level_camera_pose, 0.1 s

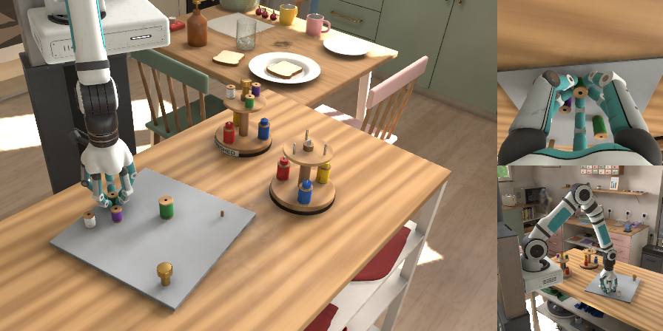R -271 717 846, 0 100 0, 100 0 3, 25, tips 0 -20 147, 20 -6 147, 12 17 146, -12 17 147, -20 -7 147. Base. Camera 754, 3 59 81, 100 -5 0
R432679461500600500600500503025t500500500i500500500m500500500r500500500l500500500 B500500500

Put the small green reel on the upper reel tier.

R432679461500600500600500502006t500505500i495502500m497496500r504495500l505502500
